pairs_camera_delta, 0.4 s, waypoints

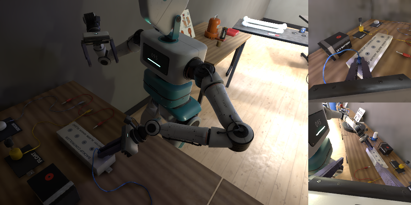R -257 -208 974, 33 93 -18, -88 23 -42, 128. L -220 212 801, -85 45 26, -11 -64 76, 14. Base. Camera 762, 7 -77 -63

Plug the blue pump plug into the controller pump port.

R: position x=+0 y=-1 z=+1 | L: position x=+0 y=+0 z=+0 rotation rx=-0.1 ry=+0.0 rz=-0.7 grip=+18 | base forward=+0 left=+0 turn_left=+0.0
